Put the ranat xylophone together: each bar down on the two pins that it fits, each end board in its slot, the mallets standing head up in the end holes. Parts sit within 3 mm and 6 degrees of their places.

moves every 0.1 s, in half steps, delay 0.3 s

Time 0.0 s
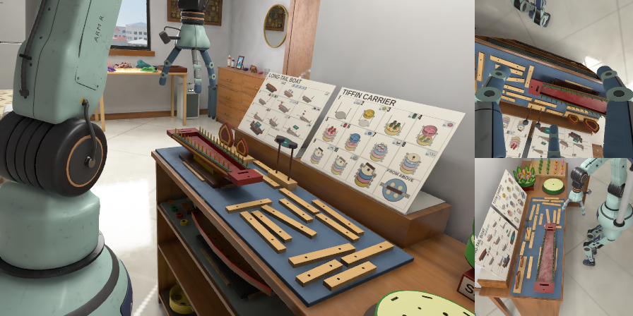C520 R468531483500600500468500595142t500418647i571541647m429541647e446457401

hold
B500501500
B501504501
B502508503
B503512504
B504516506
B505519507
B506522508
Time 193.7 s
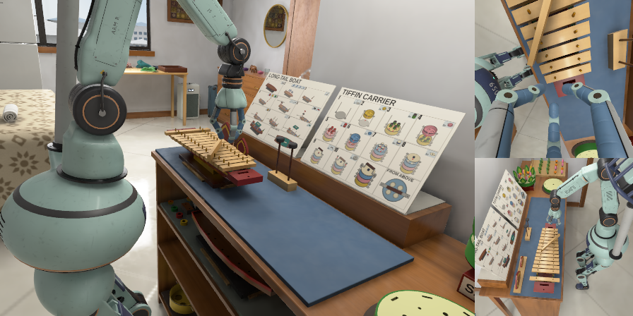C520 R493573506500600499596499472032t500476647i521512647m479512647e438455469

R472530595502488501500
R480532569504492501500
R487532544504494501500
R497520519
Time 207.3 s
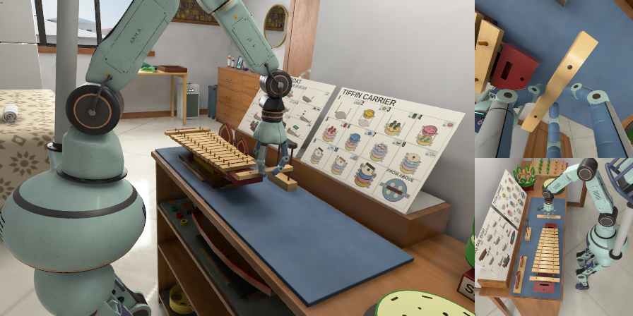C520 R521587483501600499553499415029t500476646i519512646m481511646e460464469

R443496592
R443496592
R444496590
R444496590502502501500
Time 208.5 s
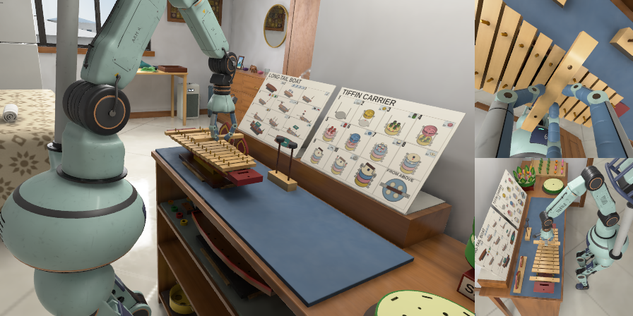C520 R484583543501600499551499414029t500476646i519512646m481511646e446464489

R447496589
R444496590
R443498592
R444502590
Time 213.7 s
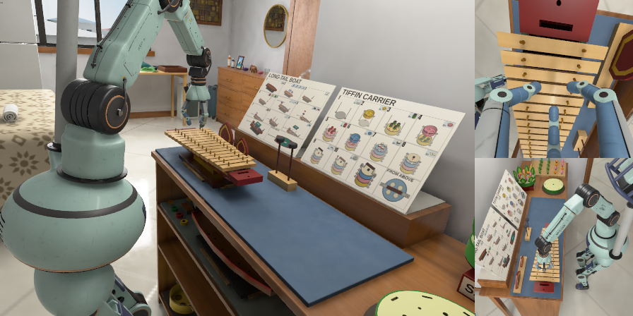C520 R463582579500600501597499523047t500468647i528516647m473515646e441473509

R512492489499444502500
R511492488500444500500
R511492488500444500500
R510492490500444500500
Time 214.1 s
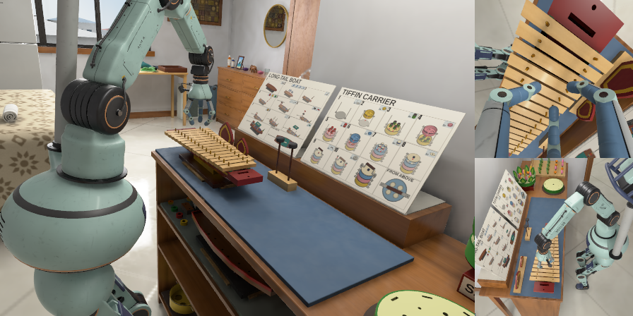C520 R465581577500600500582500557047t500468647i528516647m473515646e441472507

R510494490498444499500
R511496488498442499500
R511498488500444500500
R510504490500450500500
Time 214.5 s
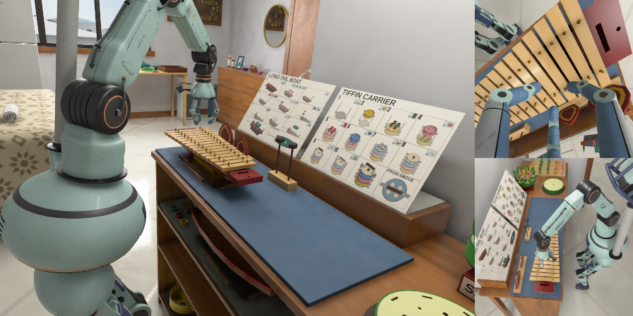C520 R468579574500600501546499589047t500468647i528516647m473515646e442471505

R508508491500456500500
R505506496500474500500
hold
hold
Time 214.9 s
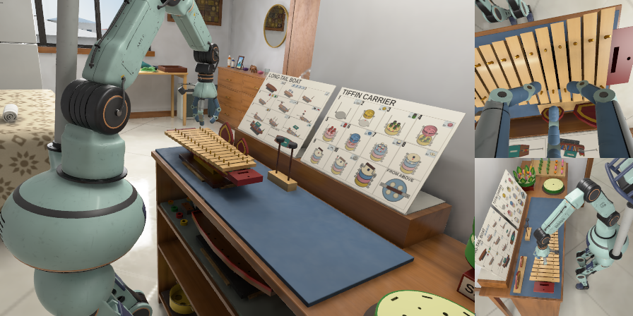C520 R470579572500600500507500600047t500468647i528516647m473515646e443470503

hold
B500504500
B499511499
B499519499
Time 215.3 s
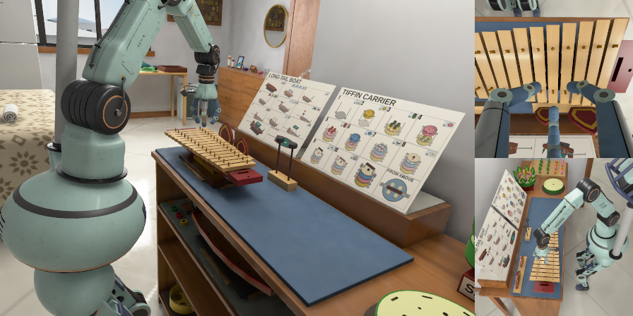C520 R471579571500600500500500600047t500468647i528516647m473515646e443470503

B499525499
B498529499
B498531499
B498532499
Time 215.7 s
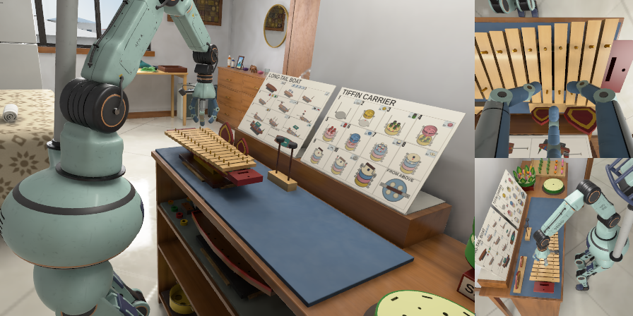C520 R467579577500600501500499600047t500468647i528516647m473515646e439470509

B498530498
B499525498
B499519499
B499512500
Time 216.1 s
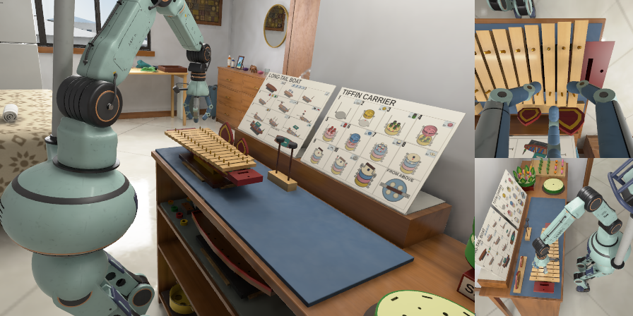C520 R461579587500600500501500600047t500468647i528516647m473515646e433470518

B500505500
hold
hold
hold
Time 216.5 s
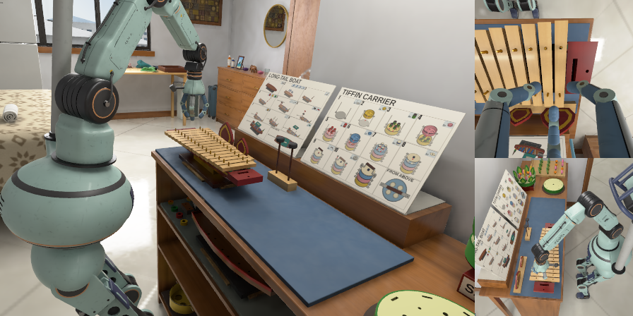C520 R457579594500600500501500600047t500468647i528516647m473515646e428470526

hold
hold
hold
hold
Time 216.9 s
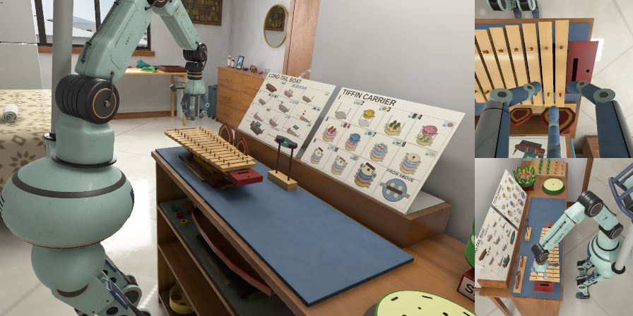C520 R457579593500600500501500600047t500468647i528516647m473515646e429470526

R522498515501500498500
R544496532502500497500
R562500544503500495500
R573504552503498492500
R577508557503498492500
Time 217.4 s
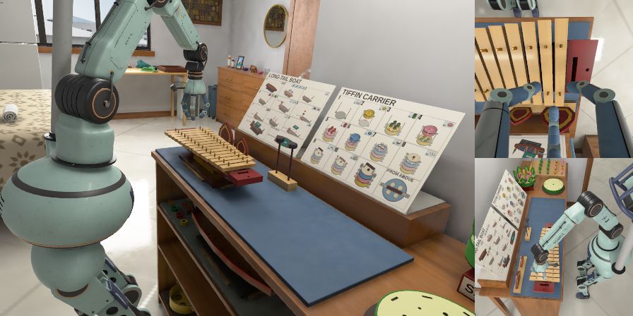C520 R459579595501600501501499600047t500468647i528516647m473515646e429471526

R579512558504500493500
R577514554506500492500
R572518551506500492500
R553524539
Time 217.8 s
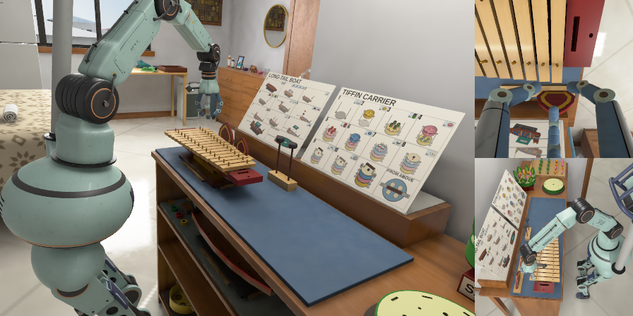C520 R476580608505600503500497600047t500468647i528516647m473515646e438484537

R529528522502498497500
R513518509
R503506502
hold
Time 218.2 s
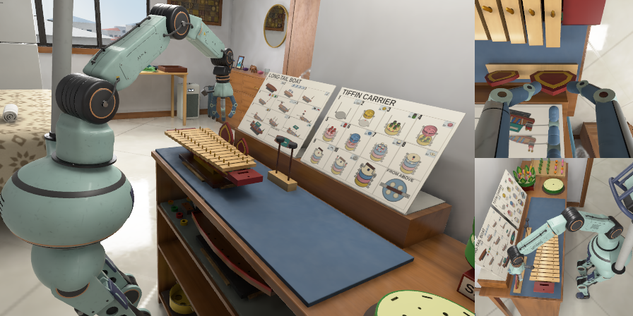C520 R490585617508600505500495600047t500468647i528516647m473515646e443495543

hold
hold
R501506498t500497500i502501500m497502500
R505514496
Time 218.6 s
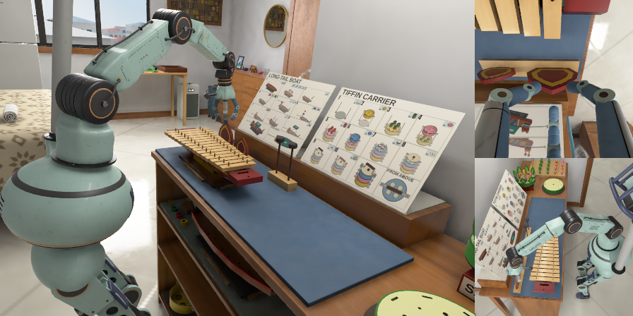C520 R491586618509599506499494600047t500468647i528516647m473515646e443496543

R504528498i502501500
R503540499
R500548500
R500550500
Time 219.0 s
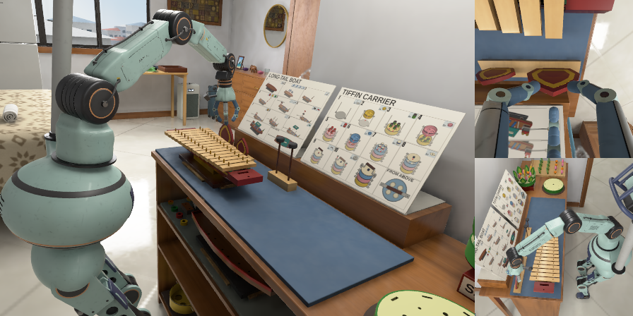C520 R491589618509599506499494600052t500466647i529517647m471517646e444497544

R500546500
R500536500
R500520500
hold
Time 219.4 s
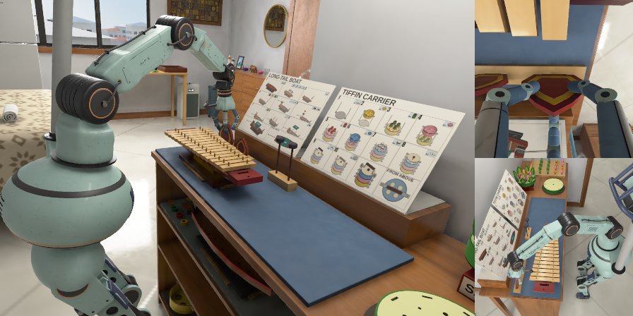C520 R491600618509599506499494600053t500466647i530517647m470517646e446501546

hold
hold
Rt500515500i490494501m508495502
hold
Ri489494500m508495502
